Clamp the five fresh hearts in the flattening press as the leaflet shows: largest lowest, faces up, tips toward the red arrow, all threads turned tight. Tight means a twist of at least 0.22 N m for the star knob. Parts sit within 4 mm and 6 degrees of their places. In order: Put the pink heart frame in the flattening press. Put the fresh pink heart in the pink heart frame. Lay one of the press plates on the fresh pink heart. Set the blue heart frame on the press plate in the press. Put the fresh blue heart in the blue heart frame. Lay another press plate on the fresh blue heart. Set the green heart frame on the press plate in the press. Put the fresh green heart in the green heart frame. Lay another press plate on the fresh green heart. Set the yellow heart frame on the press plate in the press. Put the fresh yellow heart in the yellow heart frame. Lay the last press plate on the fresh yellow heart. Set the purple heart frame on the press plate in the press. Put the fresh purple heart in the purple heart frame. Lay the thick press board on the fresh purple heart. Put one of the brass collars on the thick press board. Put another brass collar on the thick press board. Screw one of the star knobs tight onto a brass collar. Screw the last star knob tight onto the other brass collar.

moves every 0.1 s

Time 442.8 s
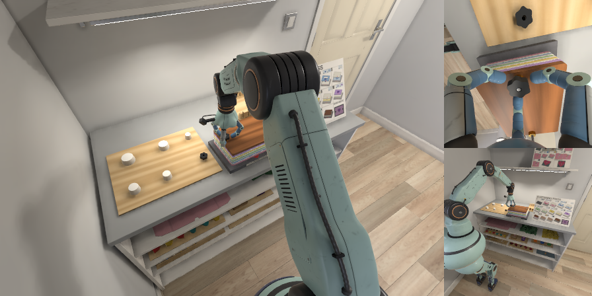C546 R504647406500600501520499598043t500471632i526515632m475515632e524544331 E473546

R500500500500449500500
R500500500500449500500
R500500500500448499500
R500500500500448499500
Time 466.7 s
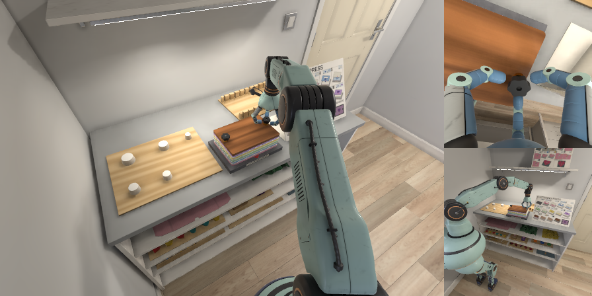C546 R549646432500600500592499539043t500470633i526515632m474515633e546567346 E473546

R500500500500448500500
R500500500499448499500
R500500500500448499500
R500501500500447500500
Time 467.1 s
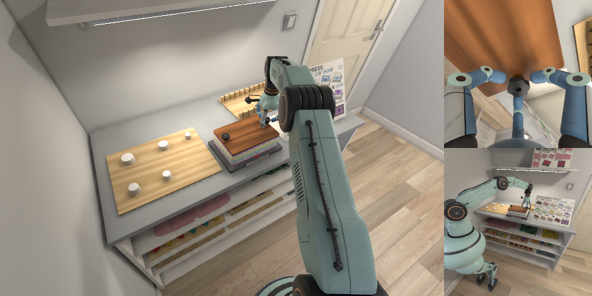C546 R549646432501600500536499593043t500470633i526515632m474515633e546567346 E473546

R500500500500448500500
R500500500499448499500
R500500500500447499500
R500500500500447500500
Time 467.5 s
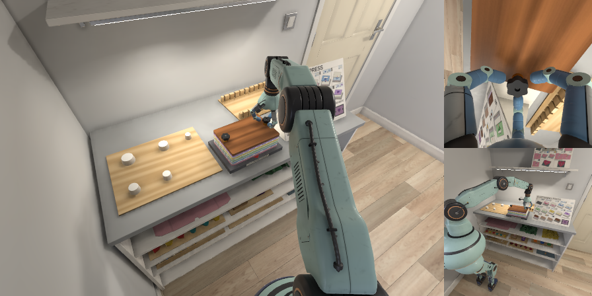C546 R549646432500600500458500591043t500470633i526515632m474515633e546567346 E473546

R500499500500448500500
R500500500500447499500
R500500500500447499500
R500500500499448499500
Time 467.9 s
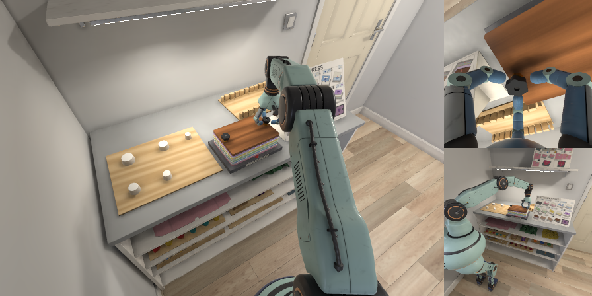C546 R549646432500600500405500532043t500470633i526515632m474515633e546567346 E473546

R500500500499448500500
R500500500500448500500
R500500500500448500500
R500500500500447499500
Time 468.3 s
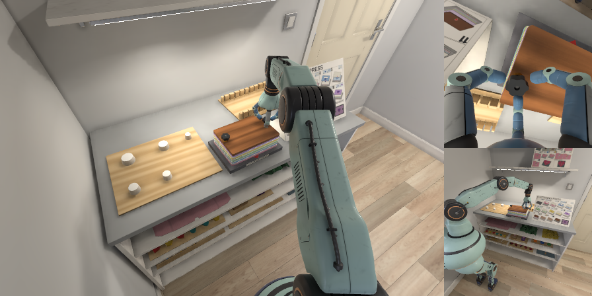C546 R549646432500600500407500464043t500470633i526515632m474515633e546568347 E473546

R500501500500447499500
R500500500500448500500
R500500500500452500500
R500500500500470500500
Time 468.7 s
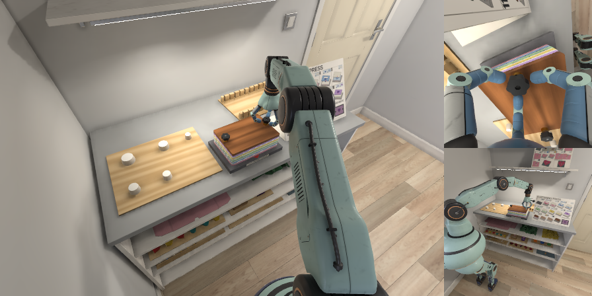C546 R549646432500600500468500405043t500470633i526515632m474515633e546568347 E473546

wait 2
R500500500500500500500
hold
Rt500506500i496498500m505497500
hold
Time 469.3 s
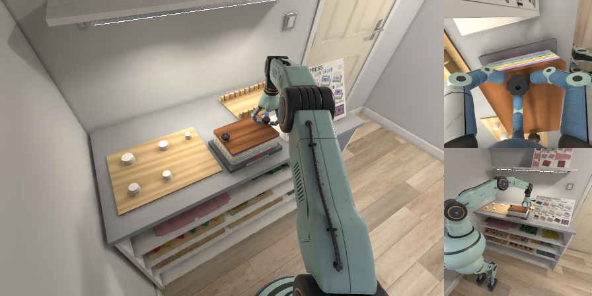C546 R549646432500600500477500403042t500471633i525515632m475515633e546568347 E473546

Ri496498500
Rt500503500i496498500m505497500
Rt500503500i496497500m505497500
Ri496497500
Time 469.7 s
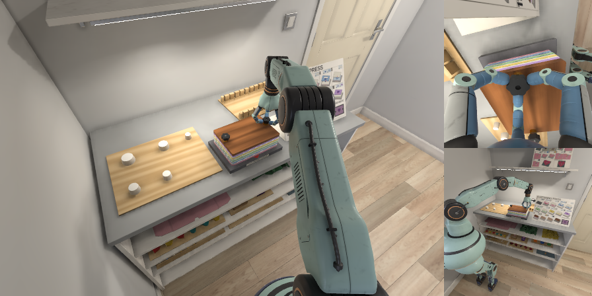C546 R549646432500600500477500403030t500477633i520512633m481511633e546568347 E473546

Rt500498500i501500500m505497500
Rt500500499i498499499m502498498
Rt500504497i493496496m506496495
Rt500506497i491495495m508495494
hold
Rm507496496
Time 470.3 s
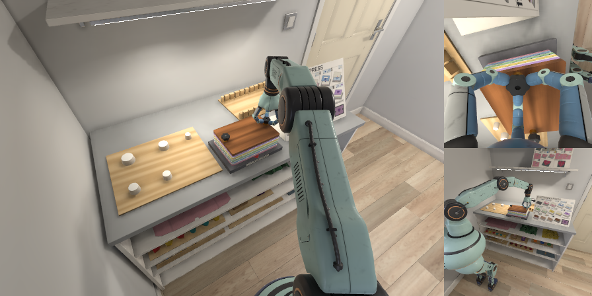C546 R549646432500600500477500403026t500477632i519511632m483510632e546568347 E473546

R500499500500504500500
R500499500500522500500
R501499500500542500500
R501500500500551500500
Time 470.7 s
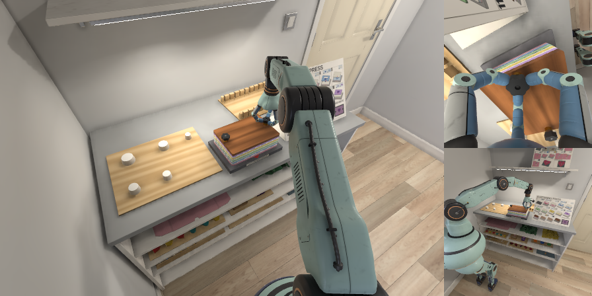C546 R549646432500600500447500415026t500477632i519511632m483510632e546568346 E473546

R500500500500553500500t500506497i491496495m509495495
R500499499500553500500i490495494m510494493
R500500499500553500500t500507496
R500500499500552500500
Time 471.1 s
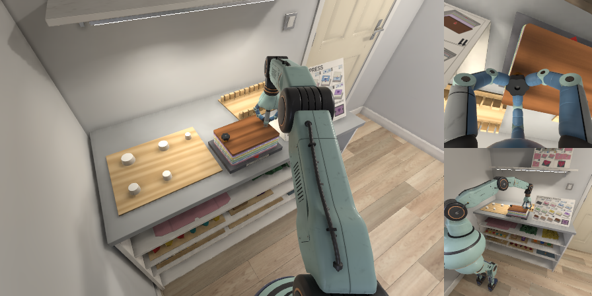C546 R549646432501600500402501479026t500477632i518511632m483509632e546568347 E473546

R500499499500553501500
R500499499500553501500
R500499498500552500500
R500499498500553500500
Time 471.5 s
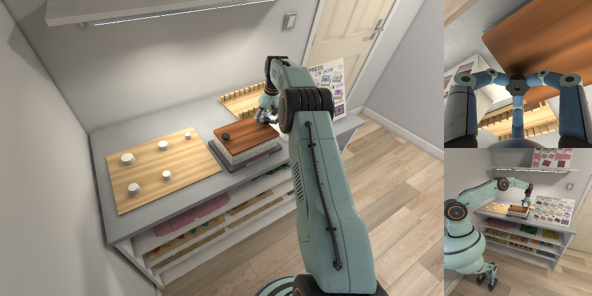C546 R550646432501600499417501556026t500478632i518511632m483509632e546569347 E473546

R499499498500552500500
R499499498501552500500
R499499499501553500500
R498499499500553501500
